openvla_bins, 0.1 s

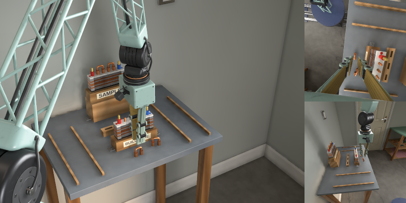R -51 126 1495, 1 84 54, -50 -47 73, 21. Base. Camera 1795, -1 -85 -53

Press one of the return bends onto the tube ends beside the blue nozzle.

128 130 130 128 128 128 30 128 128 128
